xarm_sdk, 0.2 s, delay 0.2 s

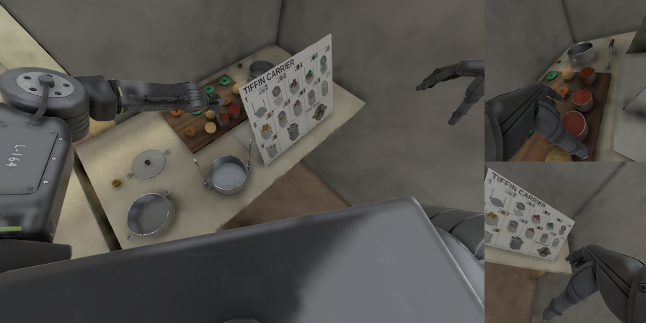R 322 -467 336, 0 0 -100, 100 0 0, 81, tips 13 -11 103, 18 89 104, 3 90 105, -11 90 102, -24 88 86. L 614 -19 75, -6 -31 -95, -98 18 0, 58, tips 13 9 104, 13 -87 104, 5 -36 63, -8 -34 55, -18 -33 50. Base. Camera 115 -13 614, 45 -8 -89, -17 -98 0
right.set_servo_cartesian([321.7, -466.7, 336.2, -179.9, -0.1, 90.0])
right.set_gripper_position(850)
right.move_thumb(12.6, -10.5, 103.2)
right.move_index(17.8, 89.0, 104.3)
right.move_middle(3.3, 89.6, 105.3)
right.move_ring(-10.6, 89.9, 102.2)
right.move_little(-23.7, 87.8, 85.8)
left.set_servo_cartesian([614.4, -19.1, 74.9, 179.8, -18.4, -100.3])
left.set_gripper_position(616)
left.move_thumb(12.6, 9.0, 103.6)
left.move_index(13.0, -87.4, 104.2)
left.move_middle(5.0, -36.4, 62.7)
left.move_ring(-8.4, -34.0, 55.3)
left.move_little(-18.2, -33.2, 49.9)
base.move(0.0, 0.0, 0.0)

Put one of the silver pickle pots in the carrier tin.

right.set_servo_cartesian([321.8, -466.5, 336.2, -179.9, -0.1, 90.0])
left.set_servo_cartesian([615.4, -18.5, 45.7, 179.8, -18.3, -99.8])
left.set_gripper_position(438)
left.move_thumb(12.7, -2.8, 104.4)
left.move_index(12.5, -75.7, 104.9)
left.move_middle(4.7, -36.4, 62.3)
left.move_ring(-8.4, -34.1, 54.9)
left.move_little(-18.1, -33.2, 50.0)
